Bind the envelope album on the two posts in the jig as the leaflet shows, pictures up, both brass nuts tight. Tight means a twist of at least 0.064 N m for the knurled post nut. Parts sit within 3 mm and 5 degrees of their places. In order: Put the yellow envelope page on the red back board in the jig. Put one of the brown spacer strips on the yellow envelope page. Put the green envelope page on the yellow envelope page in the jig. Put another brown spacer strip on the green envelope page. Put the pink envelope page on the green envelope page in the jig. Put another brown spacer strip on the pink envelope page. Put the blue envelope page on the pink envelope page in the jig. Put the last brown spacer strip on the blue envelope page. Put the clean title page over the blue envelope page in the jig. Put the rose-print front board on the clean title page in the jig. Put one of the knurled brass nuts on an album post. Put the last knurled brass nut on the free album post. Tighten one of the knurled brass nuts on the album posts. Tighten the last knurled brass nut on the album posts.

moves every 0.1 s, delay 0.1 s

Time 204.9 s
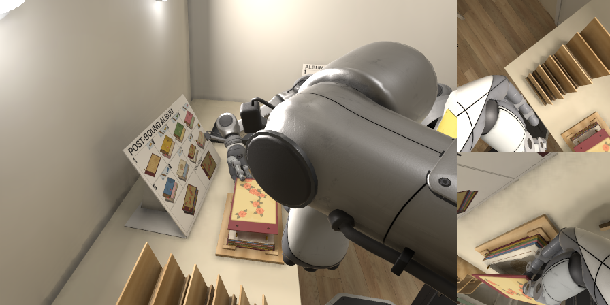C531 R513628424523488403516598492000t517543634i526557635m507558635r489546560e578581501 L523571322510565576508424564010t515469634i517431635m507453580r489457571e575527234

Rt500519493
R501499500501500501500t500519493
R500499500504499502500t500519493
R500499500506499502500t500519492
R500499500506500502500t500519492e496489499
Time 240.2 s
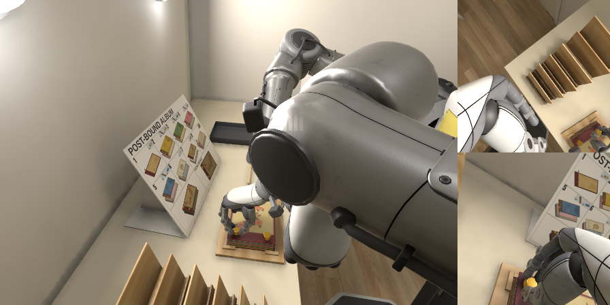C531 R508636380500600500408500539011t516536634i526561635m506565634r489546560e545537441 L524571323510565576508424564010t515469634i517431635m507453580r489457571e575527235

R501502500t495510496i499497499
Rt495510496
R501499501t495512496i499496499
Rt495512497
Rt495512497
Rt495512496
Rt495512496
R501499502t495512496
Rt495512496
Rt495513496i498495498m500494498
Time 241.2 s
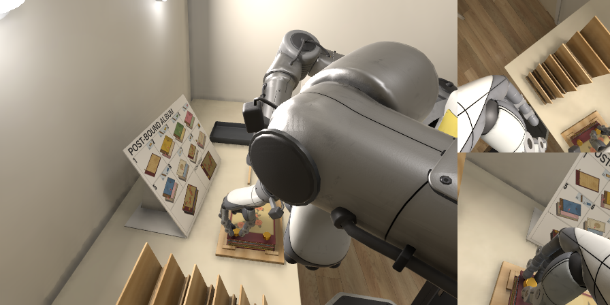C531 R508636380500600500408500539011t516536634i526561635m506565635r489546560e545537441 L524571323510565576508424564010t515469634i517431635m507453580r489457571e575527235

Rt495515495i498494498m500493497
Rt496515495
Rt495515495 Lt500501500i500498500
Rt495515495 Lt498508502i500488502m500500510
Rt495515495 Lt496523503i501474503m499493531
Rt495515495 Lt494534500i504466500m498465549
Rt495515495 Lt495532497i505472498m498443542
Rt495515495 Li504482497m501449522
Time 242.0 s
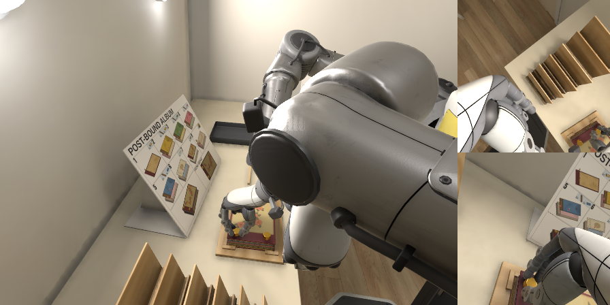C531 R508637380500600500408500539011t516536634i526561635m507564634r489546560e545537441 L524571323510565576508424564063t511496636i519400638m505434624r489457571e575527235

Rt495515495 Li505491498m502469504
Rt495515495 Li504497499m502485500
Rt495515495
Rt495515495
Rt495515495
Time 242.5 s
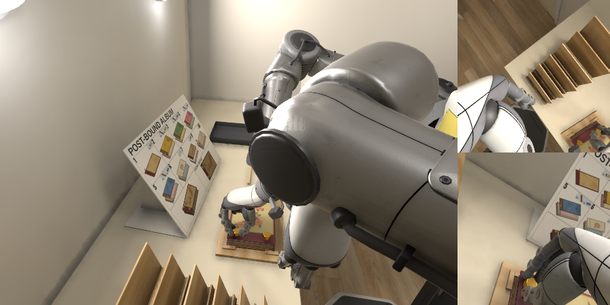C531 R508637380500600500408500539011t516536634i526561635m507564634r489546560e545537441 L524571323510565576508424564104t509510633i525391636m507388635r489457571e575527235

Rt497508498i499497499m500496499
Rt500501500i500499500m500499500
Rt500499500i500501500m500501500
hold
Rt500500499i500501500m500501500
Rt500499500i500501500m500501500
Rt499497500i500504500m500505500
Rt499496500
Rt500498500i500504500m500503500r500499502
Ri500504500r500499505
